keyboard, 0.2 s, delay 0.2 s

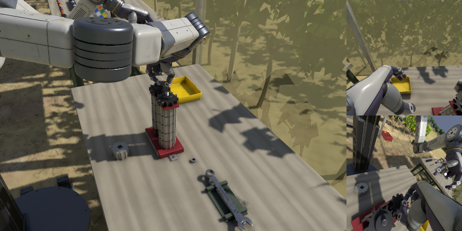R -36 458 761, 1 100 0, -77 0 63, 5, tips 19 32 106, 18 60 107, 7 45 63, -10 43 56, -22 41 51. L -89 386 960, 36 82 -45, -78 0 -62, 72, tips 15 -3 124, 24 -90 125, 6 -90 125, -10 -40 66, -21 -39 60. Base. Camera 677, 1 61 79, 100 -1 0

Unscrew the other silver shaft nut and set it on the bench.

R> k1 q11 x5 thumb 1 -5 2 index 0 5 3
